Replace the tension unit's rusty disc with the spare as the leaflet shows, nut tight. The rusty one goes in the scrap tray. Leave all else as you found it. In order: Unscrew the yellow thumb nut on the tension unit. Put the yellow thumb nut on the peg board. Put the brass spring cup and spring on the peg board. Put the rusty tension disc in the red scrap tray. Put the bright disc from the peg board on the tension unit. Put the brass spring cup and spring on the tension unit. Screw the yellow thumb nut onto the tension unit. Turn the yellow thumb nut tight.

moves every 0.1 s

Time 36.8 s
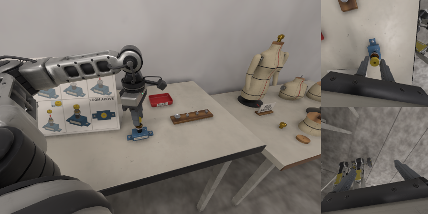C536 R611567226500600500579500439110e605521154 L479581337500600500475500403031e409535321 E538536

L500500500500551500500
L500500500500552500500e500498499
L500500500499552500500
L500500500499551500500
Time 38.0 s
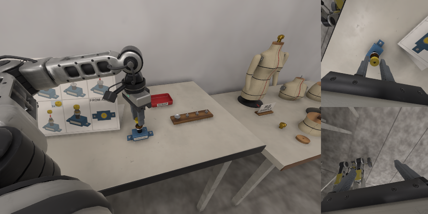C536 R613564228500600500579500439110e607517157 L482578340500600500444500583031e412531324 E538536

hold
hold
L500499500500499500468
hold
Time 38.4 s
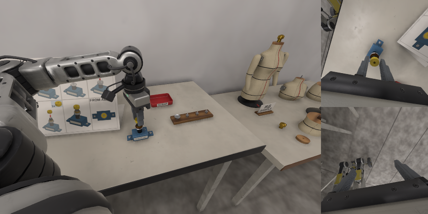C536 R613564228500600500579500439110e607517157 L482578340500600500447500585024e412531324 E538536

hold
hold
L500500500500488500500
L500500500500467500500
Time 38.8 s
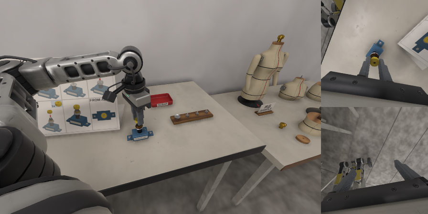C536 R613563228500600500579500439110e607517157 L482578340500600500435500576023e412531324 E538536

L500500500501453500500
L500500500501449500500
L500500500501448500500
L500500500501447500500
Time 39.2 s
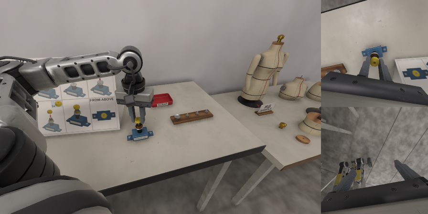C536 R613563228500600500579500439110e607517157 L482578340500600500402500519023e412531324 E538536

L500500500501448500500
L500500500500448500500
L500500500500448500500
Re500500501 L500500500501448500500e500496500
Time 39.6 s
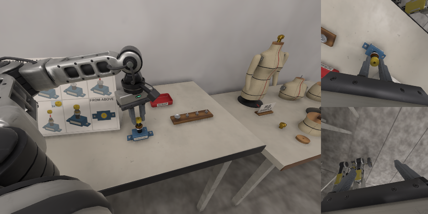C536 R613564228500600500579500439110e607517157 L482578340500600500418500443023e412532324 E538536

L500500500501447500500
L501500500500447500500
L501500500500448500500
L501500500501448500500
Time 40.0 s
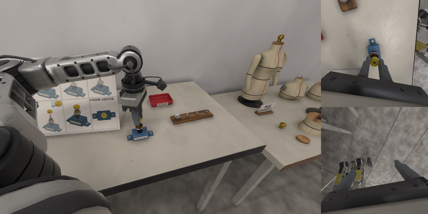C536 R613563228500600500579500439110e607517157 L482577340500600500494500400023e412531324 E538536

L500500500501448500500
L500500500501448500500
L500500500501448500500
L501500500501448500500
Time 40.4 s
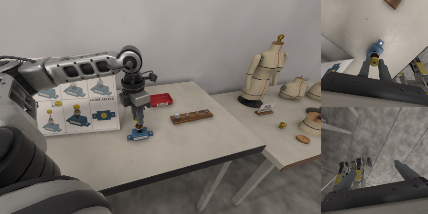C536 R613563228500600500579500439110e607517157 L482577340500600500559499419023e412531324 E538536

L501499501501447501500
L500499501501446501500
L500498500501446501500e500497499
L500498500501446500500
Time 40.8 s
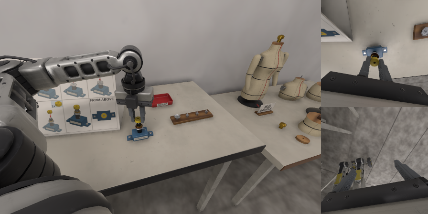C536 R613564228500600500579500439110e607517157 L482577340500600500600500498023e412531324 E538536

L501499500500458500500
L500500500500480500500
L500500500500495500500
hold
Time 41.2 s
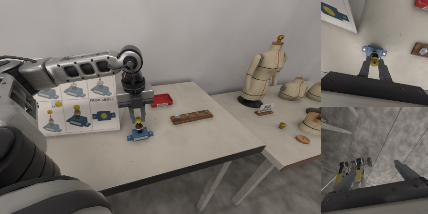C536 R613564228500600500579500439110e607518157 L482577340500600500597500526023e412531324 E538536

hold
L500495500
L501490500
L505485502
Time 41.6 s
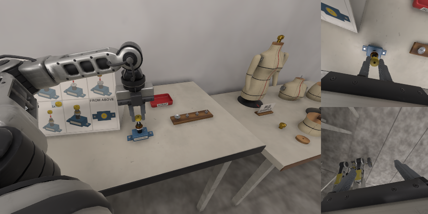C536 R613564228500600500579500439110e607518157 L482575340500600500597500526023e412531325 E538536

L511482506
L524486512
L536492517e536492522
L543497520e541491522
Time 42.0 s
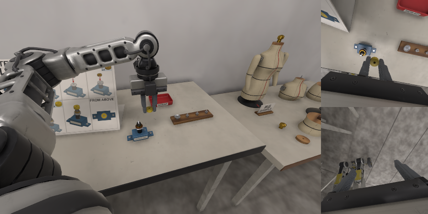C536 R613564228500600500579500439110e607517157 L494569346499600500597501526023e423528332 E538536

L545499521e542492519
L545501521e543495516
L545500522
L545501522
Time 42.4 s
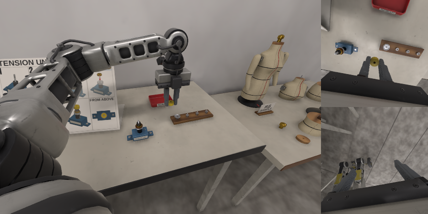C536 R613563228500600500579500439110e607517157 L514568356499600499597501526023e442525339 E538536

L546501522
L546501521
L545502521
L542506520
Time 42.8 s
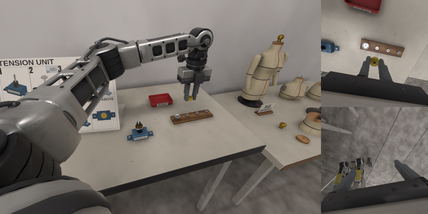C536 R613563228500600500579500439110e607517157 L534569365499600499597501526023e465524341 E538536

L537512518
L526521514
L515527509
L507523504
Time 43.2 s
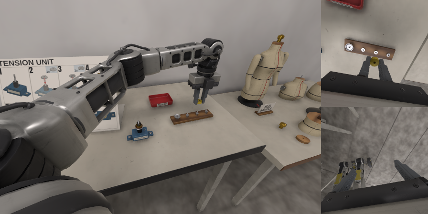C536 R613563228500600500579500439110e607517157 L544578370500600500597500526023e479528339 E538536

L502515502
L500507501
hold
hold
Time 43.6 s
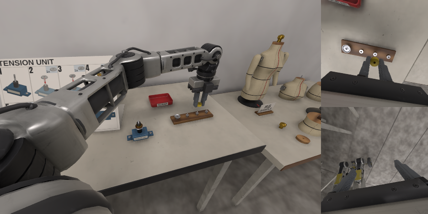C536 R613563228500600500579500439110e607517157 L544581370500600500597500526023e480529339 E538536

L500506500
L501512501
L501517501
L501518501
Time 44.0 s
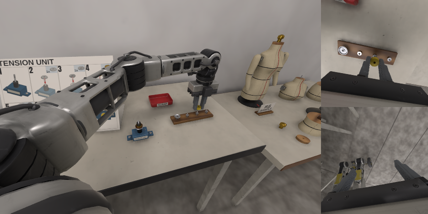C536 R613563228500600500579500439110e607517157 L545585370500600500597500526023e480532338 E538536

L501515501
L501510500
L500507500
L499506500
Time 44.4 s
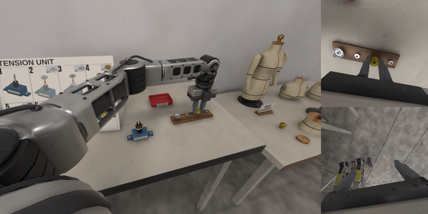C536 R613563228500600500579500439110e607517157 L545591371500600500597500526023e480534338 E538536

L499504500
hold
hold
L500500500500500500511
hold
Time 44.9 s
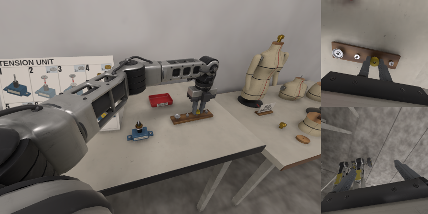C536 R613563228500600500579500439110e607517157 L545591371500600500597500526032e480534338 E538536

hold
hold
L500497500
L500493500
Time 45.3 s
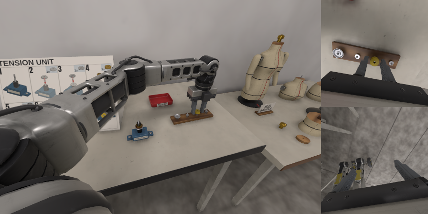C536 R613563228500600500579500439110e607517157 L545590371500600500597500526034e480534338 E538536

L501483500
L500473500
L497465499
L492461496
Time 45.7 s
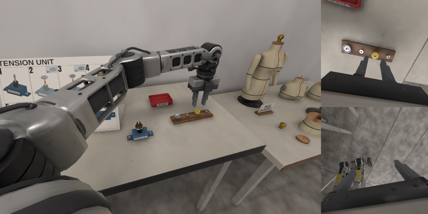C536 R613563228500600500579500439110e607517157 L544578370500600500597500526034e479529339 E538536

L481466491
L467479485
L458490481
L455496478
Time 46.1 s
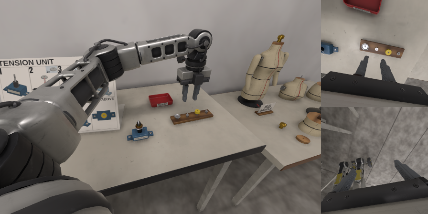C536 R613563228500600500579500439110e607517157 L532570364500600501597500526034e464525341 E538536

L455499477
L454501478
L453501478e450500491
L453500477
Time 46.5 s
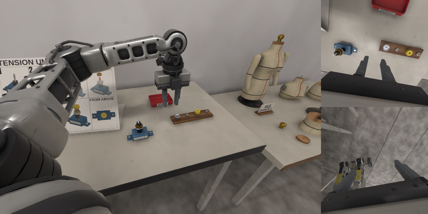C536 R611567226500600500579500439110e605521154 L506573350500600501596499526034e438529336 E538536

L454500477
L454500478
L455503479
L458507480
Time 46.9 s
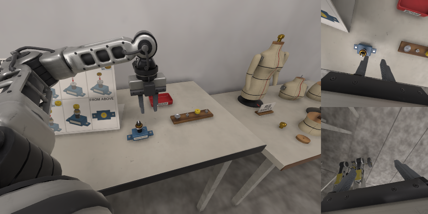C536 R611567226500600500579500439110e605521154 L486573341500600501596499526034e418531327 E538536

L467514484
L481523491
L492525496
L498519499
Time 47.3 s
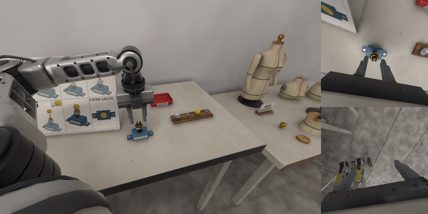C536 R611567226500600500579500439110e605521154 L478582337500600500596500526034e409535321 E538536

L500511499
L500504500
hold
hold
hold
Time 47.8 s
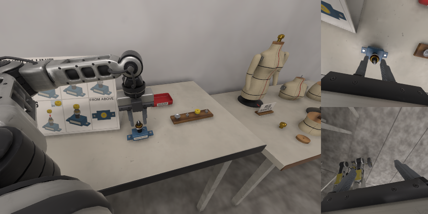C536 R611567226500600500579500439110e605521154 L478584337500600500596500526034e408535320 E538536

L501502500
L501504500
L501505500
L500504500
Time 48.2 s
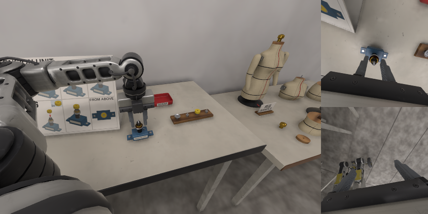C536 R611567226500600500579500439110e605521154 L479586337500600500596500526034e409535321 E538536

L500502500
hold
hold
L500500500500499500480
hold
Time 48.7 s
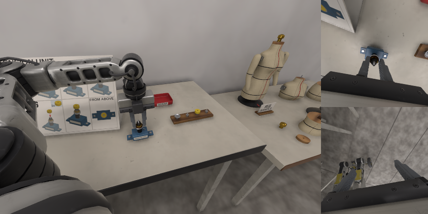C536 R611567226500600500579500439110e605521154 L479586337500600500596500527026e409535321 E538536

L500500500500500500500
hold
L500498500
L500493500500500500493
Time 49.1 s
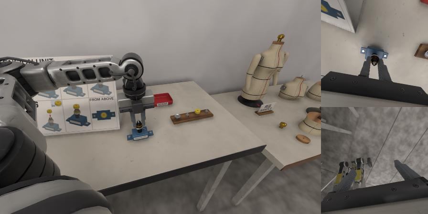C536 R611567226500600500579500439110e605521154 L479585337500600500596500527021e409535321 E538536

L500490500500500500504
L500489500
L500491500
hold
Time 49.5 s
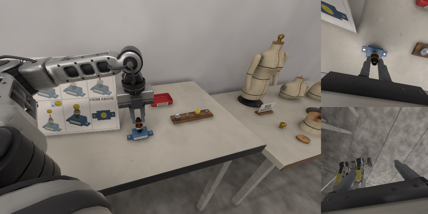C536 R611567226500600500579500439110e605521154 L479581337500600500596500527021e409535321 E538536

hold
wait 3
L500495500
L500489500
L502484501
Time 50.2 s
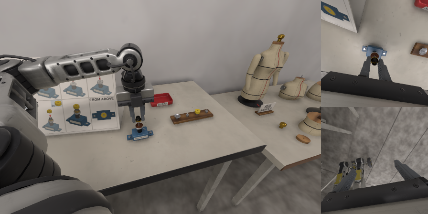C536 R611567226500600500579500439110e605521154 L479579337500600500596500527021e409534321 E538536

L507482504
L519484511e520491514
L532489517
L540494521
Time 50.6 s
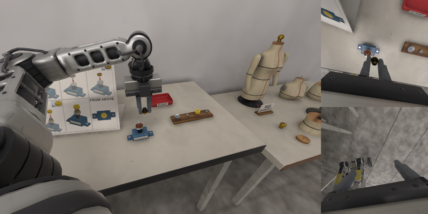C536 R613563228500600500579500439110e607517157 L490569344500600500596500526021e421528330 E538536

L544499523
L546500524
L546500524
L545501524
